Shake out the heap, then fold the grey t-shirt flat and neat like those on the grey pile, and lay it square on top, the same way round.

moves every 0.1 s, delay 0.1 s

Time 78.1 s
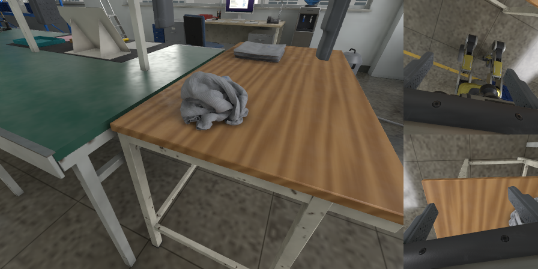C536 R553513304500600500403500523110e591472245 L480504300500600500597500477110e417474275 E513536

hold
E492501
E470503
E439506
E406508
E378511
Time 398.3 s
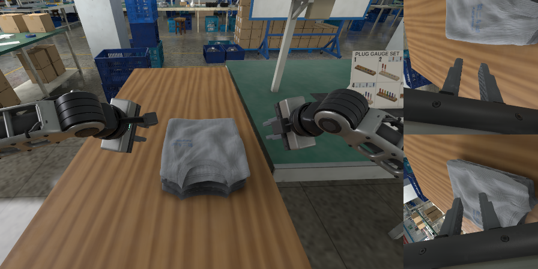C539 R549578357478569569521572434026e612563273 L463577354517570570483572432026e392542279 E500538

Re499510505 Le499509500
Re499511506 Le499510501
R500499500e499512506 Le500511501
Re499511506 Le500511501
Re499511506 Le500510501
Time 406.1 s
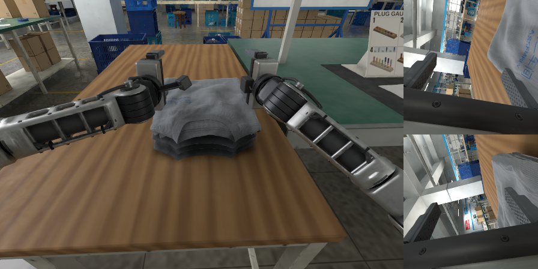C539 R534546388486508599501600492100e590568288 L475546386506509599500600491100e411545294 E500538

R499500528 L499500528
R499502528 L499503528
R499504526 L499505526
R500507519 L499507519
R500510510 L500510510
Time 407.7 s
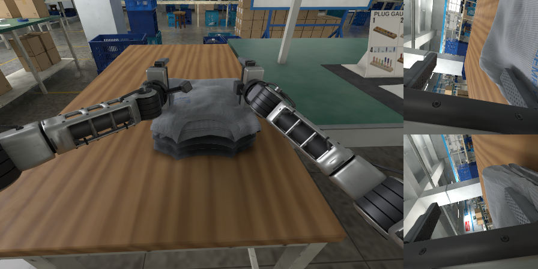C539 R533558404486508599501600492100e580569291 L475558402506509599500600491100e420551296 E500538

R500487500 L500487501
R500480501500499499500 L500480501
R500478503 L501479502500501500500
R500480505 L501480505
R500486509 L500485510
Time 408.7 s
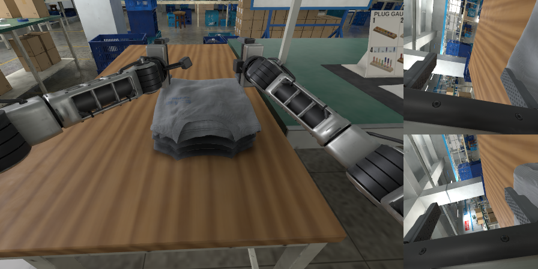C539 R533546416486509599502600491100e572555300 L475546414507509599499600491100e430542302 E500538

R498504526 L500504526
R499507518 L500507518
R500510509 L500510509
R500517503 L499517503
R500522501 L500523501
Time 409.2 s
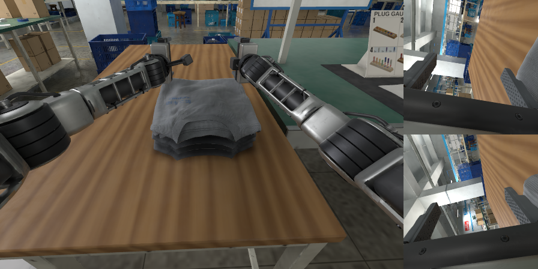C539 R532549426486509599502600492100e561549303 L474549424507509599499600491100e441543303 E500538

R500523500 L500522500
R500517500 L500517500
R500510499 L500510500
hold
hold
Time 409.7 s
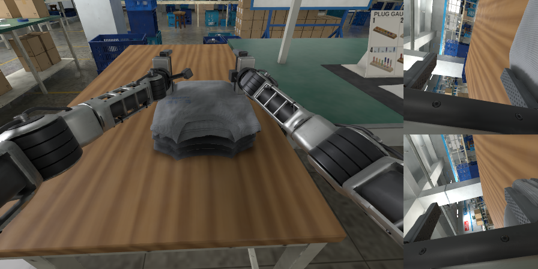C539 R532558426486509599502600492100e559553302 L475558424507509599499600491100e443547303 E500538

hold
hold
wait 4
R500493501 L500493500
R500486501 L500486499
R500479500 L500479499501500500500
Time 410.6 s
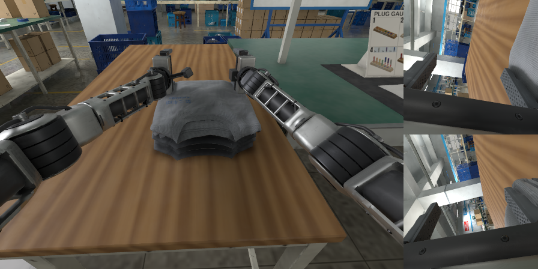C539 R532555426486509599502600492100e560551302 L475555424507509599499600491100e442545303 E500538

R499478500499500501500 L500477500
R497480500499499501500 L502480500
R492486500500498500500 L507487500500502500500
R483491500500496500500 L517492501500504500500
R474495499500494500500 L526495501500505500500
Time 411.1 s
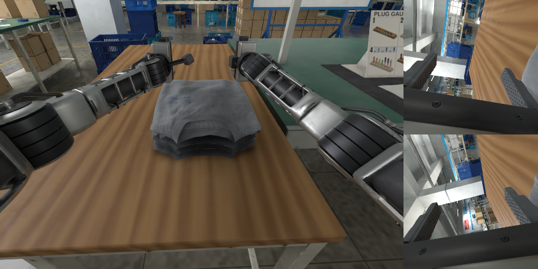C539 R528546426483509598501600491100e560546303 L478546424510508599499600492100e442541304 E500538

R470499499500494500500 L530499500500506500500
R471505499500495500500 L529503500500506500500
R477508499500495500500 L523509501500505500500
R484512499500496500500 L516513501500504500500
R492517500500497500500 L508518500
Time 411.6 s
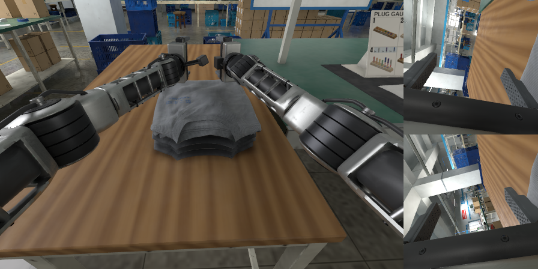C539 R516549425474509596502600491100e552543304 L491549424519508598498600492100e453541304 E500538

R497521500 L502520500500501500500
R501520500500500500500 L500520500
R500517499 L500516500
R499510499 L500510500
R500504500
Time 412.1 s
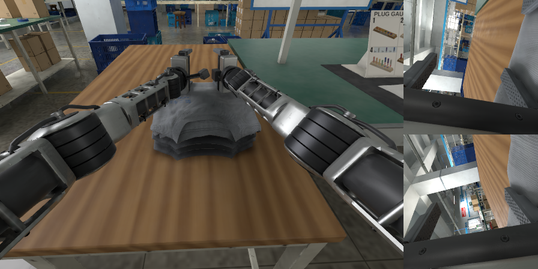C539 R515557425472509596502600491100e547544303 L492557424520508598498600492100e458545302 E500538

hold
hold
hold
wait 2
R501494500 L500494500
R501487500 L500487500
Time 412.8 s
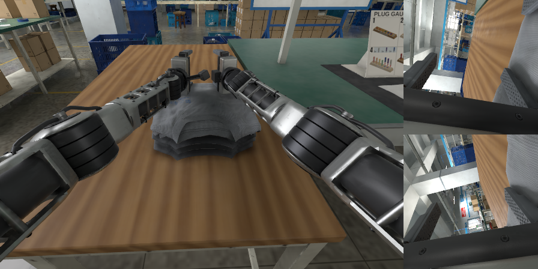C539 R515557425473509596502600491100e548544303 L492557424520508598498600492100e457545303 E500538

R500481499 L499481499
R499480498 L500479498
R499484494 L500483495
R500489490 L502489490e476494501
R501493482 L502494482
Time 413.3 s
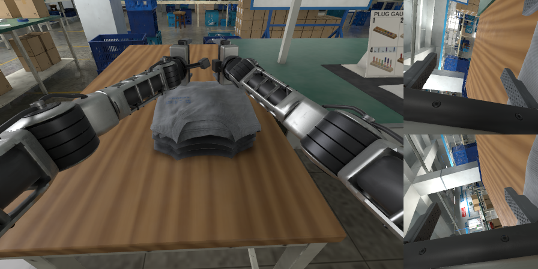C539 R515548423473509596502600491100e557547303 L492548422520508598498600492100e448541304 E500538

R500494476 L502495475
R500496473 L502497473
R498498473 L502499473
R499501472 L502502473
R499504473 L502504474500501500500
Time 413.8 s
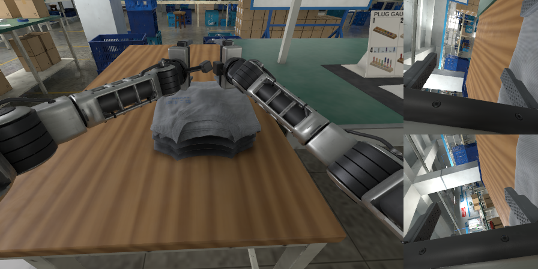C539 R515547410473509596502600491100e568557300 L493547409520508598498600492100e435543302 E500538

R499506479 L502506479
R499508487 L502508486
R500514494 L502514494
R499519498 L500519499
R499519500 L500520501
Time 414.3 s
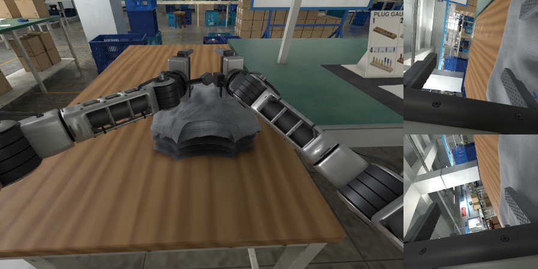C539 R515553402473509596502600491100e573567295 L494553401521508597498600492100e428549300 E500538

R499516500 L500516500
R500509500 L501509500
hold
L500501500
hold
hold
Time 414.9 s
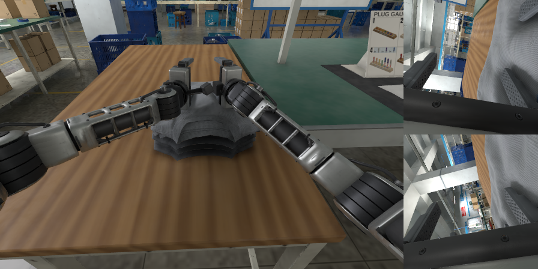C539 R515557402472509596502600491100e572569294 L494558401521508597498600492100e429551299 E500538

hold
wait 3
R501495500 L500494500
R501487500501500500500 L500486500e498488503
R501479499 L499478499499499500500
R501475498500500500500 L498474498
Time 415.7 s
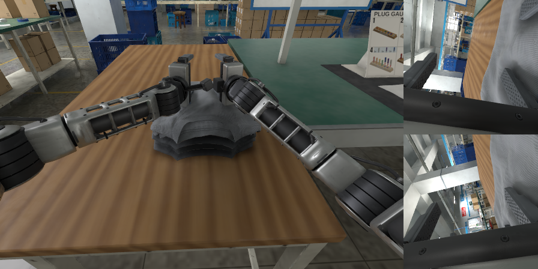C539 R515552402472509596502600492100e573567294 L493552401520509597498600491100e428547300 E500538

R505474495498501499500e511482506 L495474495497499500500
R508476492496501498500 L492476492496499501500
R512478487495501499500 L489478487495499501500
R514480483495501499500 L486480483494499501500
R517481481495501498500 L484481480495499501500
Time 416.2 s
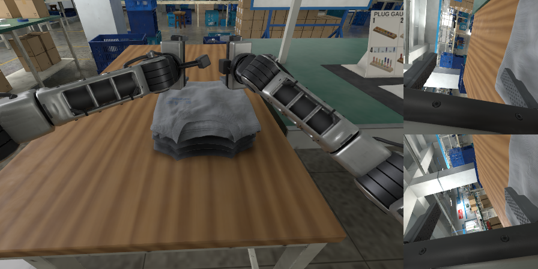C539 R520540396475515595504599485100e581559296 L489540395518517597497599483100e421538299 E500538

R519483479494501498500 L483483478495499501500
R518488479494501499500 L483488478494499501500
R517492479494501499500 L484491478493500502500
R517496480493500498500 L485495478492500502500
R517497479491499497500 L485497478491501502500
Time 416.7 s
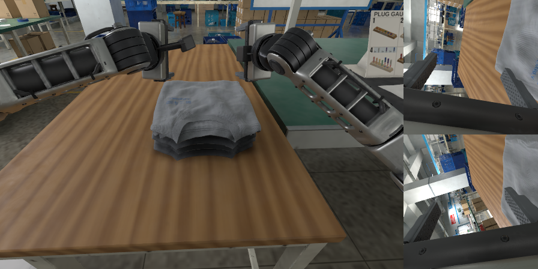C539 R530534385477527593507596474100e592554293 L480534383517528594495596472100e410531294 E500538

R516498478490498497500 L486499477491502502500e482486488
R516499477490498497500 L486500476491502502500
R516499477491498498500 L485499476490501502500
R517499476491498498500 L485499475490501502500
R517501475490498497500 L485500474490502502500
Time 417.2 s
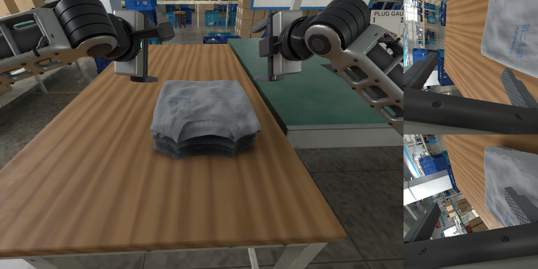C539 R539533373475544586513590458100e601549289 L472533370518545588490589456100e401525288 E500538

R518501474490499497500 L485501473490502502500
R518501474490499497500 L485500473490502502500
R517501474491498497500 L486501473491501502500
R514501478492499498500 L488501477492501502500
R510501484494499499500 L491501483494501501500
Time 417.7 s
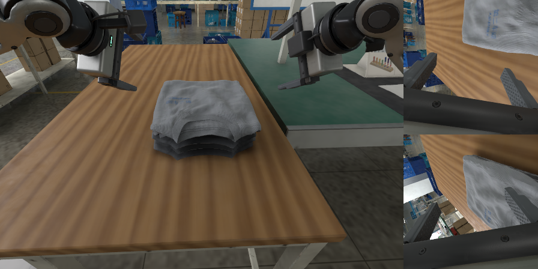C539 R548534359476559577518581444100e609545284 L465533356519560578486580442100e394522280 E500538

R505500492 L495501492
L498500498499500500500
hold
hold
hold
R500497500e500495500 L500497500e500494500
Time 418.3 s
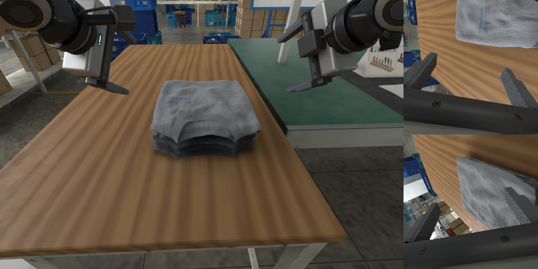C539 R549534357475561575519579442100e610544283 L463533354519562576485579440100e393522279 E500538

R500490500e500488500 L500490500e500487499
R500482500e500482501 L500482500e500482500
R500476500e498478502 L500476500e501480501
R500474500e498476502 L500475500e501477501
R500476500e499477501 L500476500e500477500
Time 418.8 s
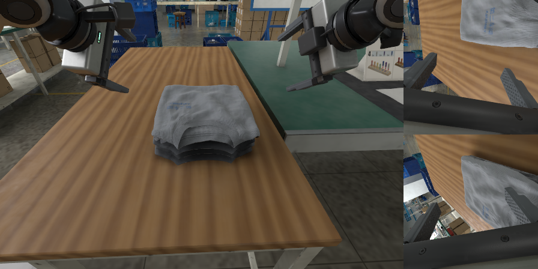C539 R549533357475561575519579442100e610543283 L463532354519562576485579440100e393521279 E500538

R500480500e500478500 L500479500e500479500
R500481500e500479500 L500480500e500480500
R500481500e500480500 L500481500e500480500
R500481500e500480500 L500481500e500480500
R500481500e500480500 L500481500e500481500
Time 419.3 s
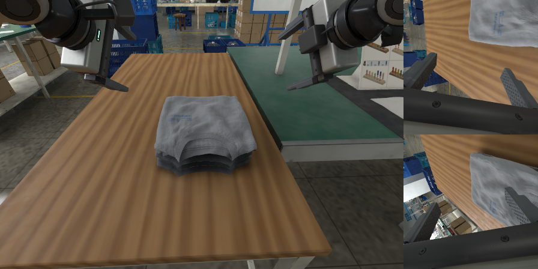C539 R549532357475561575519579442100e610542284 L463532354519562576485579440100e393520279 E500538

R500482500e500481500 L500482500e500481500
R500481500e499481500 L500481500e500481500
R500483500e500481499 L500483500e499481500
R500489500e501486498 L500489500e499485500
hold
